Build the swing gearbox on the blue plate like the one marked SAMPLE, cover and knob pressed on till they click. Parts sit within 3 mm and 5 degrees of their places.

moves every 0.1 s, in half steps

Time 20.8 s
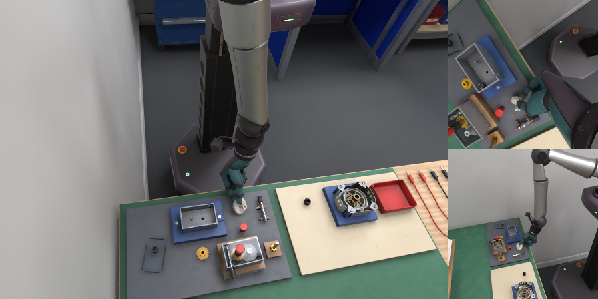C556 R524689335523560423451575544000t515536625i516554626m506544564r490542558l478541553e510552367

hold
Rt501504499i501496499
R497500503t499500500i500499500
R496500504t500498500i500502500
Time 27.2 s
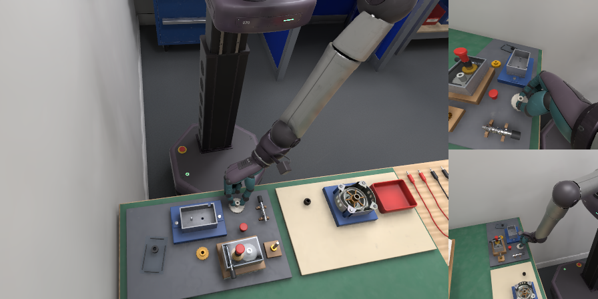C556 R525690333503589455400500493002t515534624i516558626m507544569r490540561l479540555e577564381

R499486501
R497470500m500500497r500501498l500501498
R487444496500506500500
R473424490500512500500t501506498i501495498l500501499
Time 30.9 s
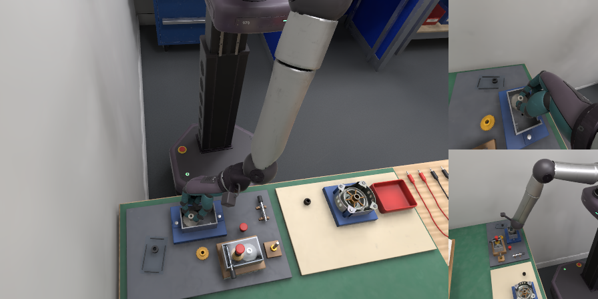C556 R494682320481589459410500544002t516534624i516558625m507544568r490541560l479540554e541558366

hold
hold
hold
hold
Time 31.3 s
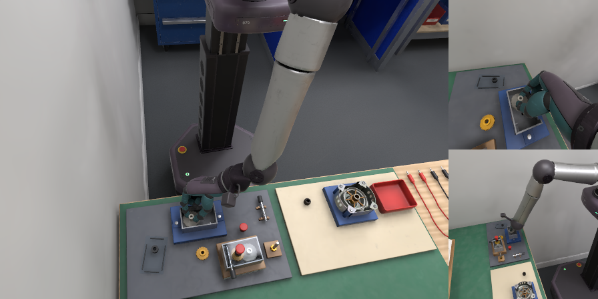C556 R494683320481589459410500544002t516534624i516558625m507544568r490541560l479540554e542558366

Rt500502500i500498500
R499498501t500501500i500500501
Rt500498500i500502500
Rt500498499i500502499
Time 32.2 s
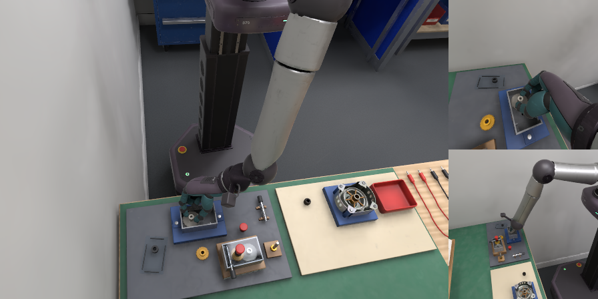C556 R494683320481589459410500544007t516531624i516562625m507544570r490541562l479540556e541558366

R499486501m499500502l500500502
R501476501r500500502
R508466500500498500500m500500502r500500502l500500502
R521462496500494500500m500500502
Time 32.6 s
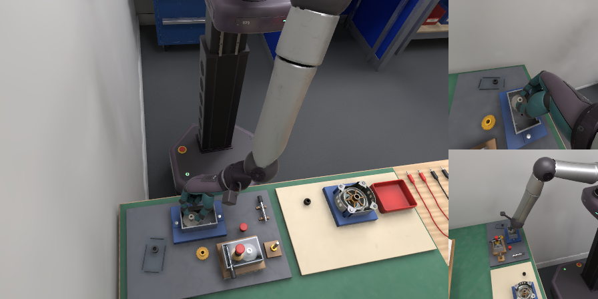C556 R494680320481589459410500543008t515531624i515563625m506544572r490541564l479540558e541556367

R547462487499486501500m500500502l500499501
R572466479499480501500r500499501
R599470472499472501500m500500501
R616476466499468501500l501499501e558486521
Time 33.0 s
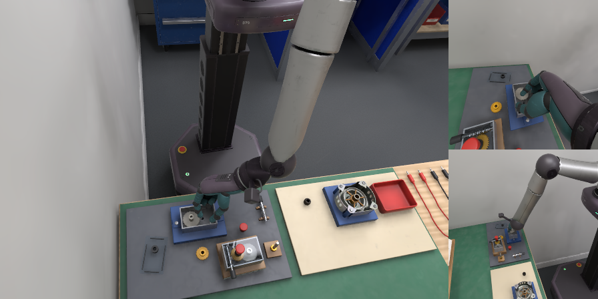C556 R505674316485589457406500533007t515531624i515563625m506544574r490540566l478539559e546551369

R626480462499464501500e564490524
R630484460499464501500e564496524
R630488460499464501500e558502521
R629492462499464499500e554506520
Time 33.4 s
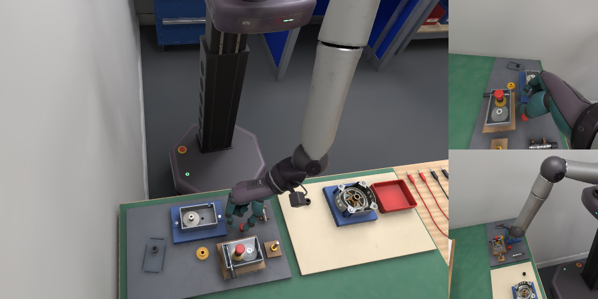C556 R526672310493589454401499515007t515531624i515563625m506544574r490540566l479539560e556550372

R620498465499466499500
R609502467499468499500
R592508473497474500500
R574514477497478500500
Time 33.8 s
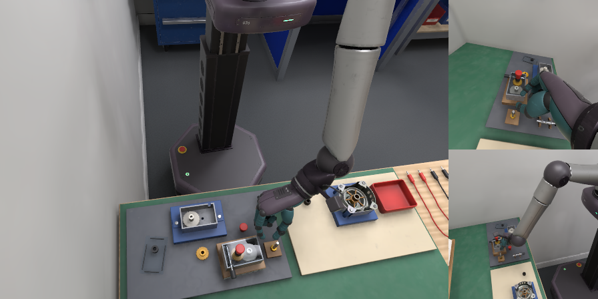C556 R543673305500588453400500498007t515531624i515563625m506544574r490540566l479539560e562552375

R548518486
R525522492500492500500
R508518497
R501514499
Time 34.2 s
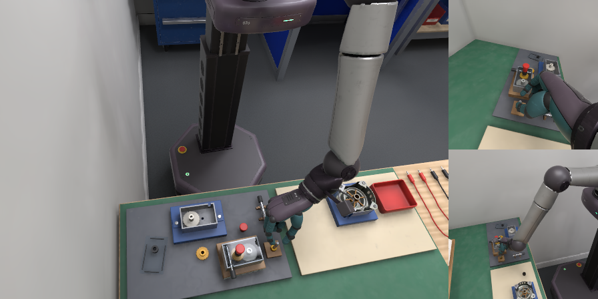C556 R548676303502588453400499494007t515531624i515563625m506544574r490540566l479539560e564555375

R499508501
hold
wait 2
R497508503499498499500
R497518503
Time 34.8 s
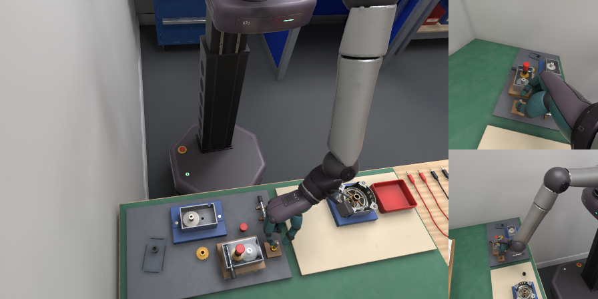C556 R548677303503588453400499493007t515531624i515563625m506544574r490540566l479539560e565557375

R497528503
R497530503
R497530503
R496526501t500504500i500496500
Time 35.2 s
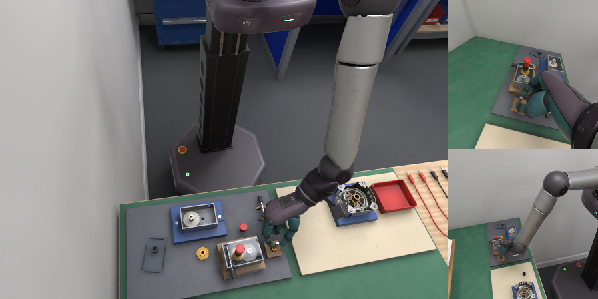C556 R548681303503588452400500493007t515531624i515563625m506544574r490540566l479539560e565560374

R497518500
R497512503t500504500
R499504501t500504500i500496500
Rt500504500i500496500
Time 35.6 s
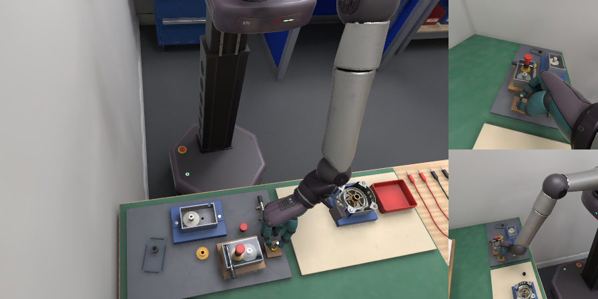C556 R548684303503588452400500493001t515535624i516559625m506544574r490540566l479539560e565563374

Rt500504500
Rt500499500
Rt501504499i501496499m500500499r500500499l500501499
Rt500507498i501493498m500500497r500500497l500500497
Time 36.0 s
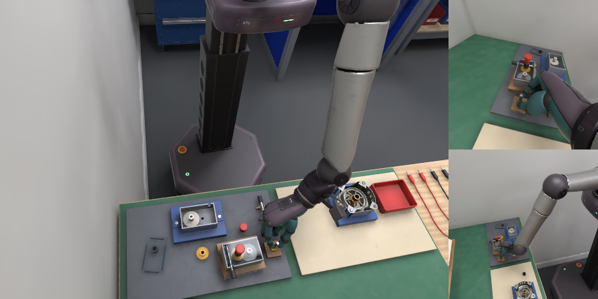C556 R548684303503588452400500493000t515536625i516557626m506544574r490540566l479539560e565563374

Ri501494498l501500497
Rt500508498i501493498m500500497r500500497l501500497
Rt501507498m500500497r500500497l501501497
Rm500500497
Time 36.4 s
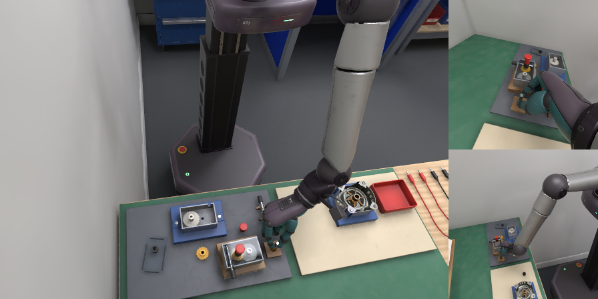C556 R548684303503588452400500493000t515538624i516556626m506544570r490540562l479539556e565563374

Rm500500497r500500497l500500498
R497486500m500500497r500501497l500501498
R497472500
R493448501500498500500m500500497
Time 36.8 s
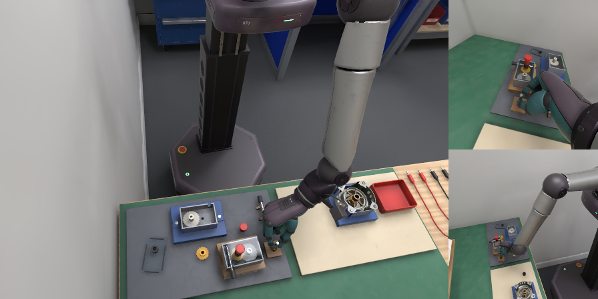C556 R548683303503588452400500493000t515538624i516556626m506544567r490541559l479540553e565562374

R484428507500494500500e497434514
R463412514500486500500r500501499l500501499e499412524
R441408523500476500500
R422422530500470500500
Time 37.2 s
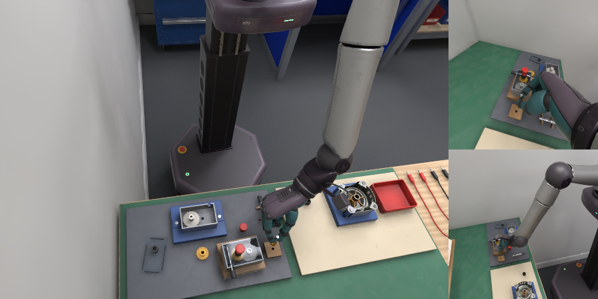C556 R544671304506588452401500487000t515538624i516556626m507544565r490541558l479541552e565550377

R411442533499464499500
R408462535501466499500
R415480537503468500500
R421490537503472500500e434470479
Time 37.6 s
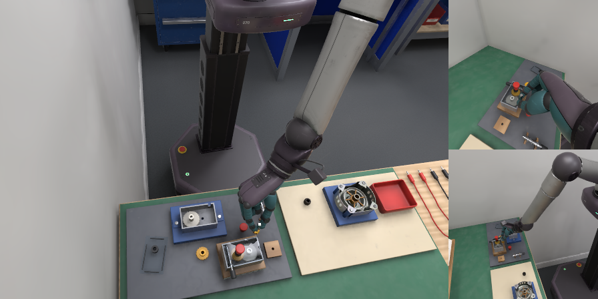C556 R531663309515588454405500469000t515538624i516556626m507544565r490542558l479542552e567542381

R428498533503474500500e387464463
R422504530501470499500e349464453
R409510531499462499500
R398520537499456499500
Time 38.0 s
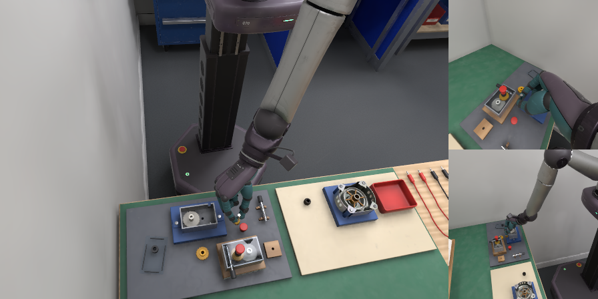C556 R519664314521588458411500455000t515538624i516556626m507544565r490542558l479542552e548537375

R394532541499454499500
R405542538500456497500
R422548533500464497500
R445548524500474497500
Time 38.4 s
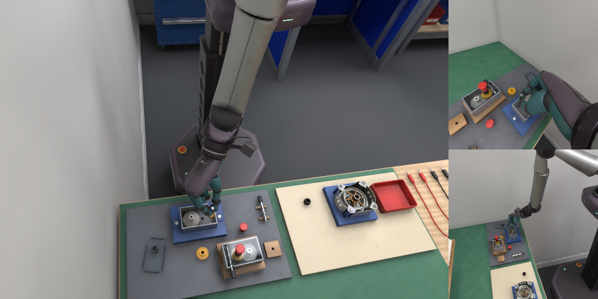C556 R504670319530588464423500436000t515538624i516556626m507544565r490542558l479542552e520540371

R467542516499484499500
R483532508
R493524504
R497514503
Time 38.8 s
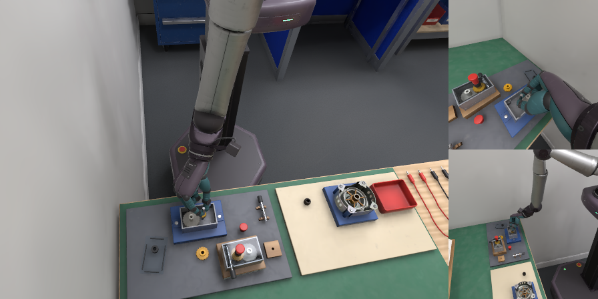C556 R500676321533588466428500431000t515538624i516556626m507544565r490542558l479542552e512545369

hold
hold
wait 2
R499500501
R499502499t502507498r499501499
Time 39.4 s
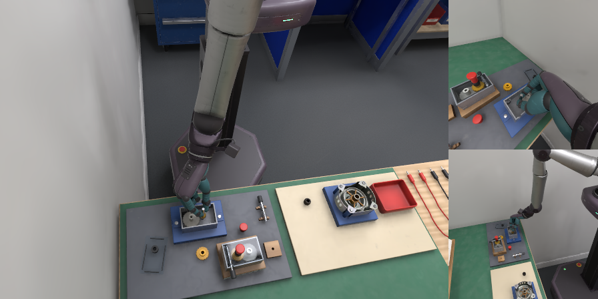C556 R500677321533588466428500431000t515538624i516556626m507544565r490542558l479542552e511546369

R499504499
R499504499
R499506501
R500506503
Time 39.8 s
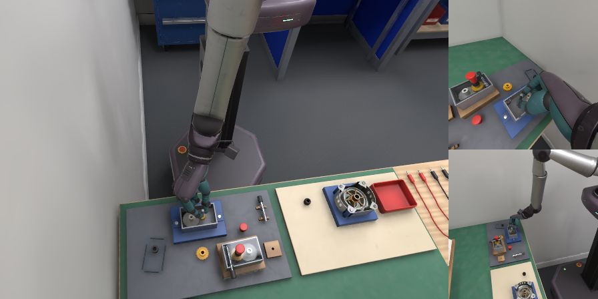C556 R500678321533588466428500431000t515538624i516556626m507544565r490542557l478542552e511547369

R500506503
R500506503
R500506503
R500506503
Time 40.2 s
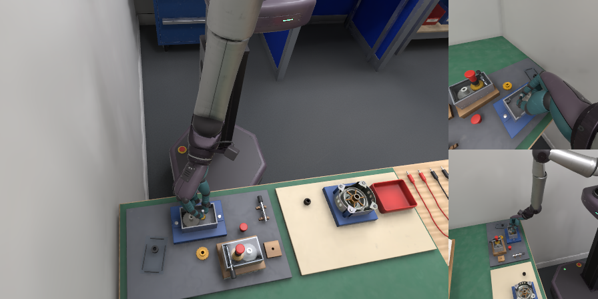C556 R500679321533588466428500431000t515538624i516556626m507544565r490542557l478542552e511548368

R500506503
R500508503
hold
R500504503
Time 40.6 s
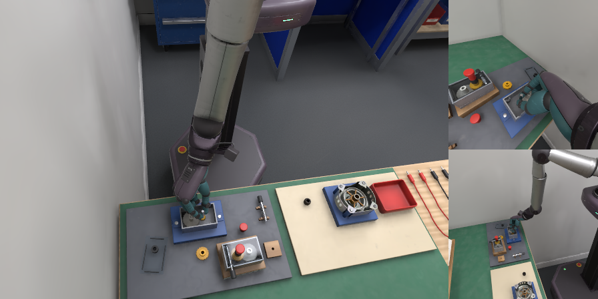C556 R500680321533588466428500431000t515538624i516556626m507544565r490542557l478542552e511549368

hold
hold
hold
Rt502506498i501495498
R500498503t500502499i500498499
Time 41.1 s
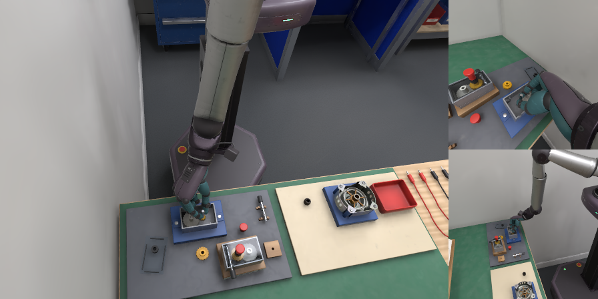C556 R500680321533588466428500431000t516537624i516556625m507544565r490542557l478542552e511550368

Rt500499500i500501500
Rt500497500i500503500
Rt500495500i499505500
Rt500495500i499506500m500500502r500498503l500498502
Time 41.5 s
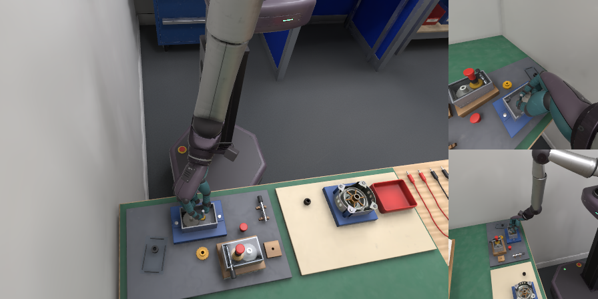C556 R500680321533588466428500431003t515534624i516560625m507544565r490542557l478542552e511550368

R500498500i499504500r501497504l500499503
Rt500499500m500499507r500498506l500500504
R500496500r500500505l500500503
R500486503m500501504l500500503
